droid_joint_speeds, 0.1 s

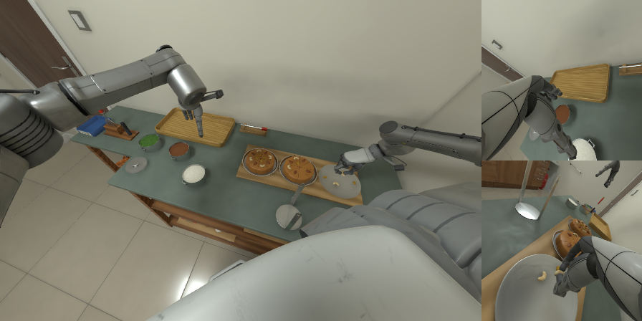R joints -42 83 12 93 131 -53 -90, 282 -651 880, 1 1 -100, 59 80 1, 0, tips 18 40 122, 19 63 123, 7 48 68, -11 46 60. L joints 90 20 -71 76 -125 81 -105, 663 -122 1089, 0 0 -100, -100 0 0, 104, tips 9 10 133, 25 -112 135, 7 -113 135, -11 -113 131. Torso joints 810. Base. Camera 122 -39 1503, 56 -28 -78, -46 -89 0

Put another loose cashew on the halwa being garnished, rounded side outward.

[0.59, 0.02, -0.38, 0.05, -0.27, -0.58, -0.37, 1.00, 0.000, 0.000, 0.000, 0.000, 0.000, 0.000, 0.000, 0.000, 0.000, 0.000, 0.000, 0.000, 0.01, 0.00, 0.01, 0.00, 0.01, 0.01, 0.00, 0.00, 0.000, 0.000, 0.000, 0.000, 0.000, 0.000, 0.000, 0.000, 0.000, 0.000, 0.000, 0.000, -0.008, 0.000, 0.000, 0.00]
